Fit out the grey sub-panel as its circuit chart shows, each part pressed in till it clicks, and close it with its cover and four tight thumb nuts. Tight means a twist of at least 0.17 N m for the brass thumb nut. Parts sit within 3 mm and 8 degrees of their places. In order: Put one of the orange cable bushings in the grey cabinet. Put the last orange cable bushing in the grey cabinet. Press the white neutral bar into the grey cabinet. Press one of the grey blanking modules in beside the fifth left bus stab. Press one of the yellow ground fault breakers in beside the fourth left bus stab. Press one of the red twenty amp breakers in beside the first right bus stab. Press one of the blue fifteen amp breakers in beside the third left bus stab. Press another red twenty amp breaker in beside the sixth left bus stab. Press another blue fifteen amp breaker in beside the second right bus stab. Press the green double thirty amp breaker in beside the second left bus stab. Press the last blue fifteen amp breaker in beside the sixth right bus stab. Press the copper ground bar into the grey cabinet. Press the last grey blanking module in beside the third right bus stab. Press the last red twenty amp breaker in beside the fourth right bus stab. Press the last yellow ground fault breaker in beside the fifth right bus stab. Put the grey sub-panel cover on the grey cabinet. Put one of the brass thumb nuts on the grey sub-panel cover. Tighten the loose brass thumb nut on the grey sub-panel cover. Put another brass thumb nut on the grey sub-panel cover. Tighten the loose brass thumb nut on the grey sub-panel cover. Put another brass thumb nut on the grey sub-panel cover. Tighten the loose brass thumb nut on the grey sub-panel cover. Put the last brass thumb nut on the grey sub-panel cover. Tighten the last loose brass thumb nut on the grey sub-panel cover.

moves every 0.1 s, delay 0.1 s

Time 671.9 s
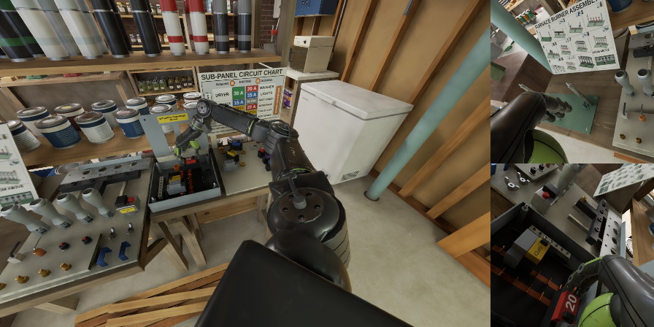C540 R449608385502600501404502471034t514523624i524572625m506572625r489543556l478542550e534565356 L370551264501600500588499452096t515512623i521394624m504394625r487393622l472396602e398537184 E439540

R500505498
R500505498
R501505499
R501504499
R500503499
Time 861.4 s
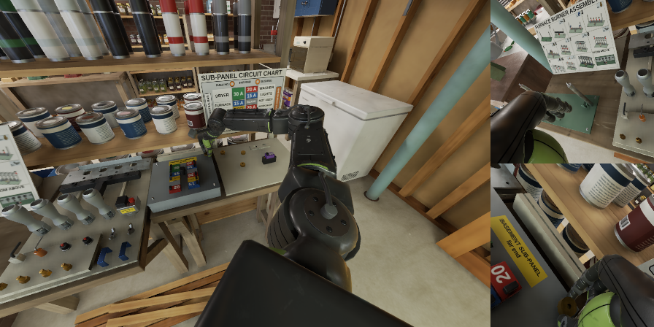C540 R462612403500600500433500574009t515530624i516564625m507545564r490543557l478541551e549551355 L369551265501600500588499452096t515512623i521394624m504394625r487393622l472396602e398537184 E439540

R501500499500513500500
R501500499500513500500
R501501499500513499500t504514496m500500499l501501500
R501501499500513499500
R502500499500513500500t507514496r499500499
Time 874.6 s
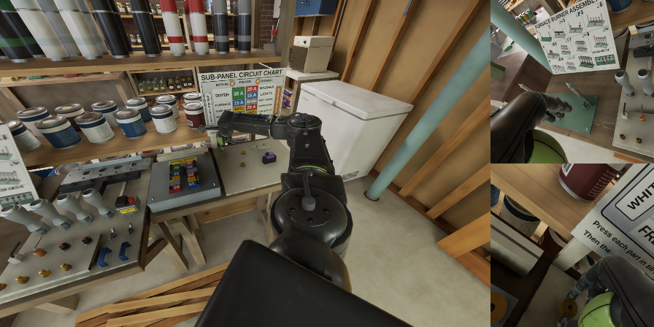C540 R477617420500600500469500595010t515529624i515564625m506544566r490541559l479540553e549557355 L369551264501600500588499452096t515512623i521394624m504394625r487393622l472396602e398537184 E439540

R486454491500486500500
R472463483500476500500
R458478476500471500500
R450490473500469501500
R446496470501468501500e470499505 Le501500501
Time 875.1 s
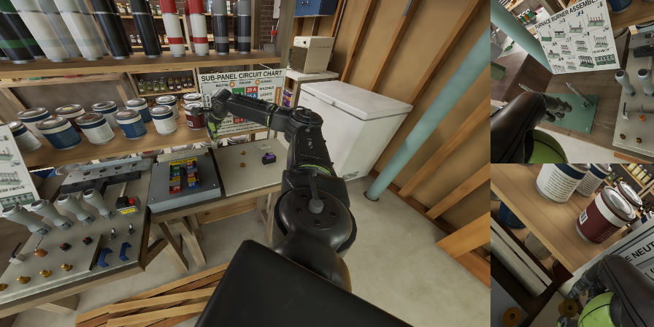C540 R466598414501600500442501581010t515529624i515564625m506544566r490541559l479540553e546554356 L369552264501600500588499452096t515512623i521394624m504394625r487393622l472396602e398538184 E439540

R445497470501468501500t501509498i501492498m500500499r500501499l500501499
R445496470500468501500t502510498i502491498m500501498r500501498
R447499470500469500500t502511497i502489497l500501499
R445500469501468501500t502513496i502487496r500501498l500501499
R447500470501469501500t502514496i502486496m500500499
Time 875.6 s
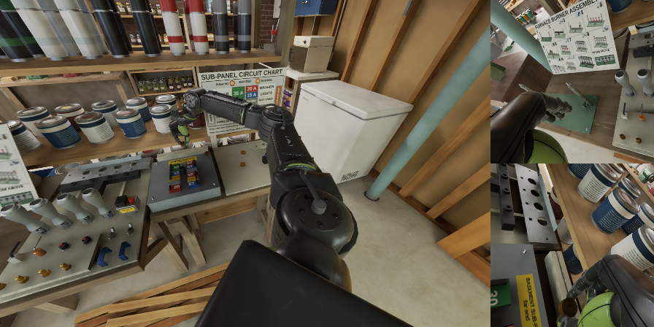C540 R436597399501600500406501533010t515530624i516564626m506545564r490542557l478541552e526553357 L369550265501600500588499452096t515512623i521394624m504394625r487393622l472396602e398537184 E439540

R451505472500471501500i502485496
R457511476500473501500
R473516484501479501500
R490517492501487501500
R500510498500494501500
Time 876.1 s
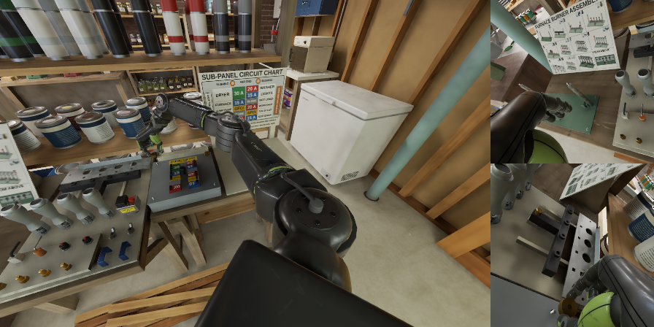C540 R412602386501600500401501483009t515530624i516564626m506545563r490543556l478542551e497557350 L370551265501600500588499452096t515512623i521394624m504394625r487393622l472396602e399537184 E439540

R502502499t501512497i501488496
Rt501507498i501492497
R501498498501500500500t501506498i501494498
Rm500500501r500500501l501499501
Rm500500502
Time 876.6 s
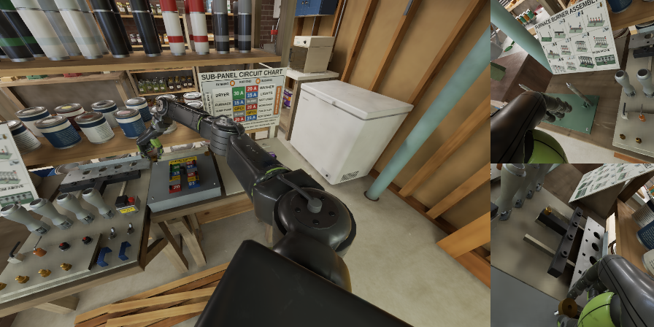C540 R411605386500600500403500477010t515529624i515564625m506545563r490543556l478542551e494558349 L370550264501600500588499452096t515512623i521394624m504394625r487393622l472396602e399537184 E439540

R501499499t501507499
R500503500499500500500
R499508501
R499508499
R500505499
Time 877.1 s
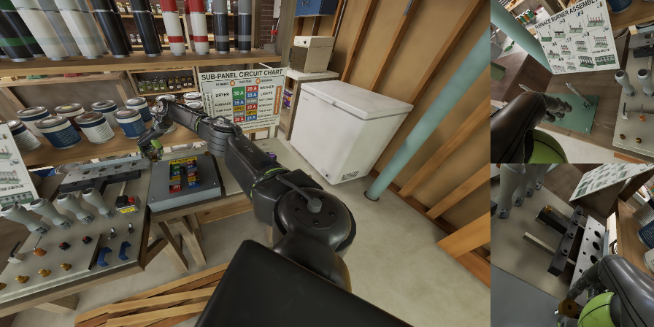C540 R411607386500600499403500477010t515529624i515564625m506545565r490543557l479541552e492558348 L370550265501600500588499452096t515512623i521394624m504394625r487393622l472396602e399537184 E439540

R501504498
R502504498
R502503498
R501504498t501508498i501492498r500500501
R501505499t501509498i501491498r499500500
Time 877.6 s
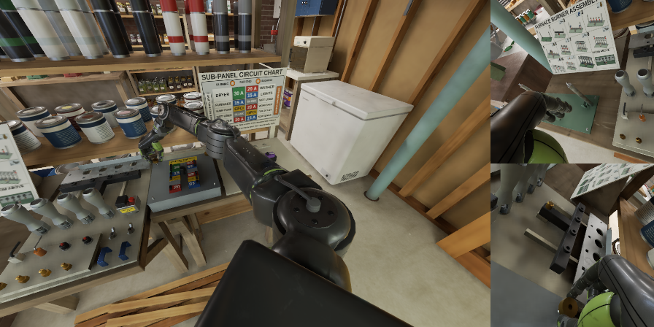C540 R411609387500600499403500477010t515530624i515565625m506545565r490543557l479541552e491560348 L370550265501600500588499452096t515512623i521394624m504394625r487393622l472396602e399537184 E439540

Rt501510497i501489497m500500499r500500499l500500499
R502504499t501511497i502488497
Rt501512496i502486496m500500498
Rt501513496i502485496r500501499
hold
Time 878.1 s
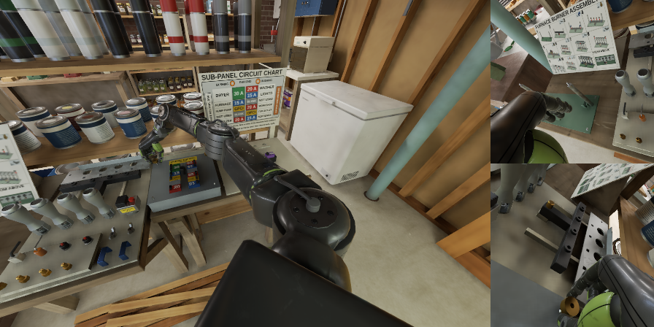C540 R410610387500600499403500477009t516531624i515565625m506545564r490542557l478541551e490560347 L370551265501600500588499452096t515512623i521394624m504394625r487393622l472396602e398537184 E439540

R502502499500502499500
R502500499500511499500l500501500e517501509
R502498500500521499500
R503498499500527499500
R502499499500528500500
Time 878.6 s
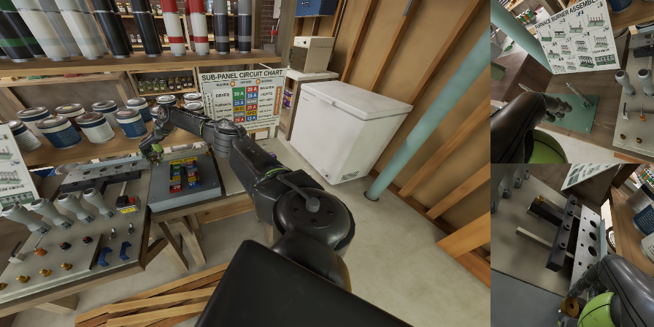C540 R411610387501600499400501493009t516531624i515564625m506545563r490543556l478542551e498560351 L370551265501600500588499452096t515512623i521394624m504394625r487393622l472396602e399537184 E439540

R501498498500519500500
Re502495501
Rt500512497i502487496
Rt500507499i502491498
Rt501515496i502485496
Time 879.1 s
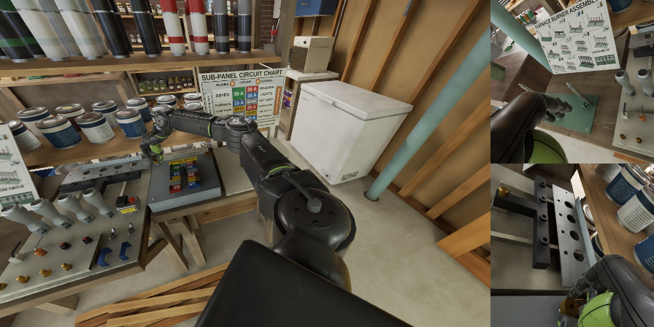C540 R411610387500600499402500521009t516530624i515564625m506545563r490543556l478542551e504559353 L370551265501600500588499452096t515512623i521394624m504394625r487393622l472396602e399537184 E439540

Rt501504499i501497499m500500502r500500501l500500501
Rt501496500i500505500r500499502l500499502
Rt498496500i503505500m500500503r500499503
Rt492498500i508502500l501499502
Rt486503500i512497500m500500502r500500502
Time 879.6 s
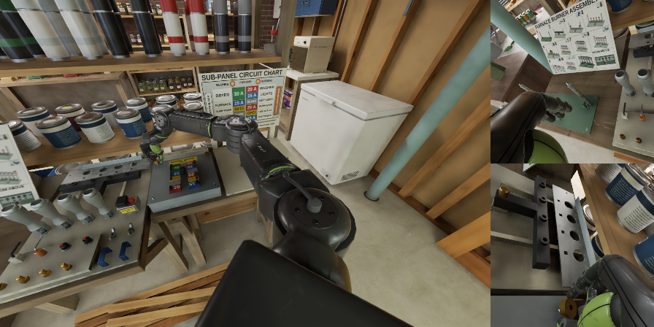C540 R411610387500600499402500521014t515527624i516567626m506545565r490542558l478541553e504559353 L370551265501600500588499452096t515512623i521394624m504394625r487393622l472396602e399537184 E439540

Rt486507500i512494500m500500502l501500502
Rt493508499i507493499r500500501
Rt502511499i499490498m500500502r500500501l500500501
Rt510514498i494486497
Rt511514498i492486496
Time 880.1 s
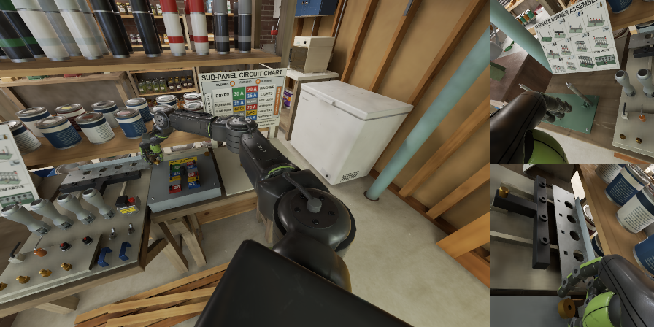C540 R411610387500600499402500521002t501535624i530560625m506545568r490542560l478541555e504559353 L370551265501600500588499452096t515512623i521394624m504394625r487393622l472396602e398537184 E439540

Rt512509499i494489497r500500501
Rt513509498i495490496l500500501
Rt513510497i495490495
Rt513511496i494489495
Rt513513496i494488495
